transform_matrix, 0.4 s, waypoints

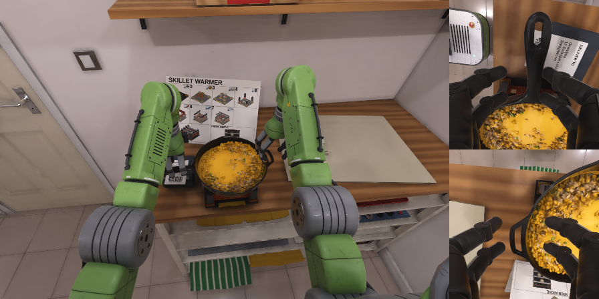R 583 -218 1085, -2 6 -100, -11 99 6, 50, tips 18 -33 146, 18 33 147, -18 33 147, -18 -33 146. L 580 97 1063, -1 0 -100, 100 10 -1, 42, tips 18 29 147, 18 -29 146, -18 -29 146, -18 29 147. Base. Head -6 46. Camera 130 -9 1603, 68 -7 -73, -10 -99 0
right matrix: -0.994 -0.106 -0.021 0.583 -0.107 0.993 0.058 -0.218 0.014 0.060 -0.998 1.085; gripper: 0.050; thumb: 0.018 -0.033 0.146; index: 0.018 0.033 0.147; middle: -0.018 0.033 0.147; ring: -0.018 -0.033 0.146
left matrix: -0.099 0.995 -0.010 0.580 0.995 0.099 -0.001 0.097 0.000 -0.011 -1.000 1.063; gripper: 0.042; thumb: 0.018 0.029 0.147; index: 0.018 -0.029 0.146; middle: -0.018 -0.029 0.146; ring: -0.018 0.029 0.147
base: 0.000 0.000 0.000
head: -0.105 0.800

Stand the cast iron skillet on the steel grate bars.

right matrix: -0.994 -0.107 -0.015 0.571 -0.108 0.992 0.058 -0.219 0.009 0.060 -0.998 1.091; thumb: 0.019 -0.033 0.146; index: 0.018 0.033 0.146
left matrix: -0.101 0.995 -0.001 0.568 0.995 0.101 0.004 0.096 0.004 0.000 -1.000 1.069; index: 0.018 -0.028 0.146; middle: -0.018 -0.028 0.146; ring: -0.018 0.028 0.147
base: -0.092 0.000 0.000
